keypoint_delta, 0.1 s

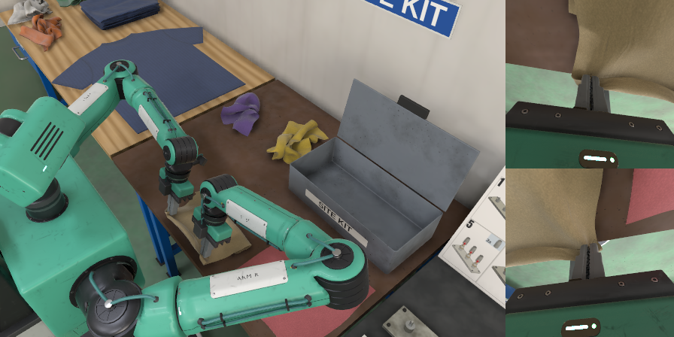R -144 961 634, -24 95 -18, 61 0 -79, 2. L -253 962 779, -23 96 -18, 61 0 -79, 2. Base. Camera 1012, -1 71 70, 100 2 0

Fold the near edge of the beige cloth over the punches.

R498513499500501505506501498 L497511499502502506508502499 B500500500
